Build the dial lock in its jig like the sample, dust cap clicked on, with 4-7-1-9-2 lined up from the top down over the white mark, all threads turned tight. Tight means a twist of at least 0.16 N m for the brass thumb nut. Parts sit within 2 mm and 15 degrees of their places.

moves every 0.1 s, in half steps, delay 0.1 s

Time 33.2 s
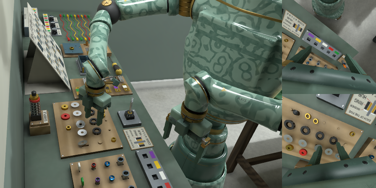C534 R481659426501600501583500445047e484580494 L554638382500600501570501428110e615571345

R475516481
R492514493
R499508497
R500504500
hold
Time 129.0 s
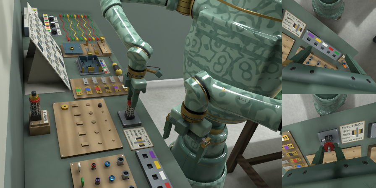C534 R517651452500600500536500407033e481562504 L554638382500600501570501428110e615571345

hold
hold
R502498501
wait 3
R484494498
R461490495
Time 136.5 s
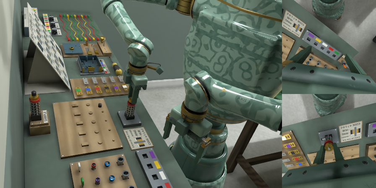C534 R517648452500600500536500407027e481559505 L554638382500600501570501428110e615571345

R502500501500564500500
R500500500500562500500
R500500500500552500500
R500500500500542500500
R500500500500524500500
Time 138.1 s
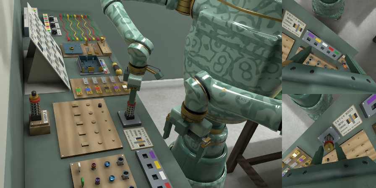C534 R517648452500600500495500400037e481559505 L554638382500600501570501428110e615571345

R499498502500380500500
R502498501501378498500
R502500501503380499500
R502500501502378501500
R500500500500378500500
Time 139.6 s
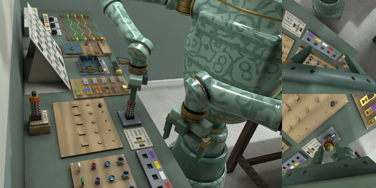C534 R517648452500600500495500600037e481559505 L554638382500600501570501428110e615571345

R499500502500378500500e501498498
R500500500500378500500
R500500500500378500500
R502498501500378500500
R501498503500380500500
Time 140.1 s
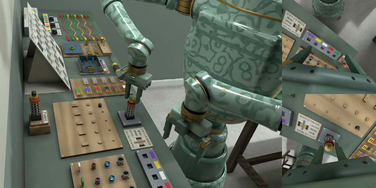C534 R517648452500600500409500541037e481559505 L554638382500600501570501428110e615571345

R500500500501384498500
R500500500501388498500e501498496
R502500501500408500500
R502498501500428500500
R500498500500456500500
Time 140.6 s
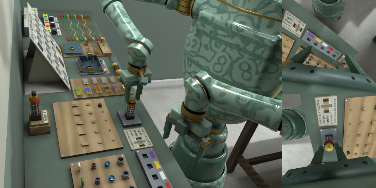C534 R517648452500600500416500445037e481558505 L554638382500600501570501428110e615571345

R500498500500478500463
R500500500500492500500
hold
hold
hold
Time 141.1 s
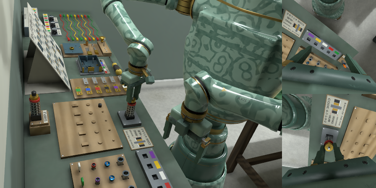C534 R517648452500600500430500428027e481558505 L554638382500600501570501428110e615571345

hold
R499500502500528500500
R499500502500558500500
R502500501499588502500
R502500501499608502500
R500500500500618500500
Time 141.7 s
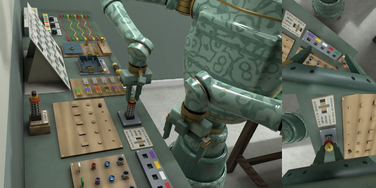C534 R517648452500600500405500468027e481559505 L554638382500600501570501428110e615571345

R500500500500622500500e499494497
R500500500499622502500
R502500501499622502500
R499500502499622502500
R499500502500622500500
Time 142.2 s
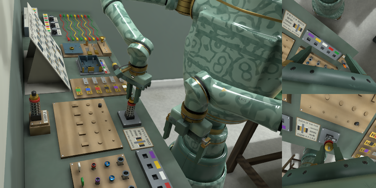C534 R517648452500600500428500570027e481558505 L554638382500600501570501428110e615571345

R500500500500622500500
R502500501502622501500
R502500501502622501500
R501500503500622500500
R501500503499622502500
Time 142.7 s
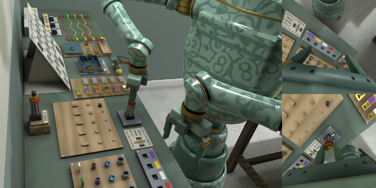C534 R517648452500600500529500596027e481559505 L554638382500600501570501428110e615571345

R501500503500622500500e501498496
R500500500500620500500
R500500500500622500500
R502500501500622500500
R500500500499622502500
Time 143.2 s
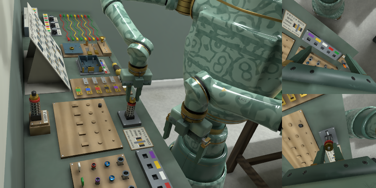C534 R517648452500600500599500517027e481559505 L554638382500600501570501428110e615571345

R499500502499622502500
R499500502499622502500
R499500502499622502500
R500500500500620500500e499494496
R500500500500612500500
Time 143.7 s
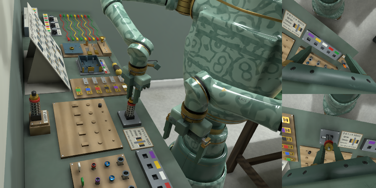C534 R517648452500600500560500420027e481559505 L554638382500600501570501428110e615571345

R502500501499600502500
R501500503499584502500
R501500503500568500500
R502500501500540500500
R502500501500516500500
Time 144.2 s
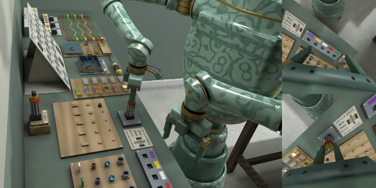C534 R517648452500600500487500401027e481559505 L554638382500600501570501428110e615572345

hold
hold
R499500502500500500510
hold
hold
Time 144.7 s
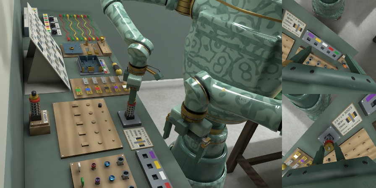C534 R517648452500600500484500401037e481559505 L554638382500600501570501428110e615572345

hold
R502500501500496500500
R502500501500472500500
R502498501500444500500
R500498500500414500500
R500498500500392500500
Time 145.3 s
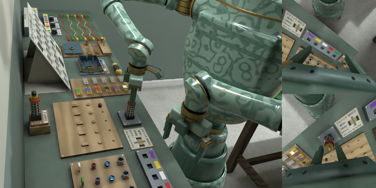C534 R517648452500600500504500400037e481559505 L554638382500600501570501428110e615572345

R500500500501380498500
R500500500501378498500
R500500500500378500500e502498494
R500498500500378500500
R502498501500378500500
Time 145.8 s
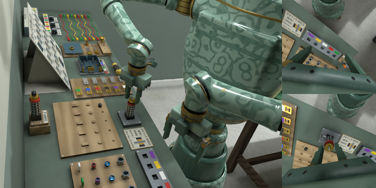C534 R517648452500600500588500453037e481559505 L554638382500600501570501428110e615571345

R502500501502378501500
R500500500502378501500
R500500500500378500500
R500498500500378500500
R502498501500378500500e499492497
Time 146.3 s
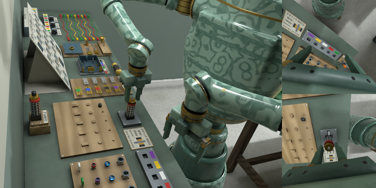C534 R517648452500600500582500557037e481559505 L554638382500600501570501428110e615571345

R500498500500378500500
R500500500500378500500
R500500500500378500500
R502500501502378501500
R500498500502378501500
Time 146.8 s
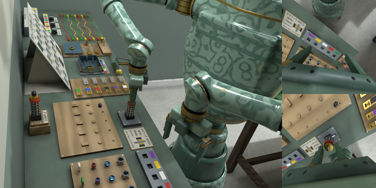C534 R517648452500600500486500599037e481559505 L554638382500600501570501428110e615571345

R500498500501378498500
R500500500501378498500
R501500503500380500500e500516511
R501500503500380500500
R502500501501380498500
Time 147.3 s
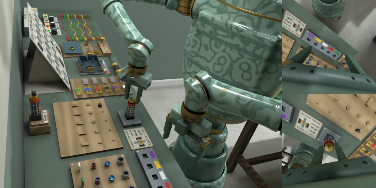C534 R517648452500600500405500532037e481560505 L554638382500600501570501428110e615571345

R500498500501382498500
R500498500500388500500
R500500500500408500500
R502500501500430500500
R502498501500456500500
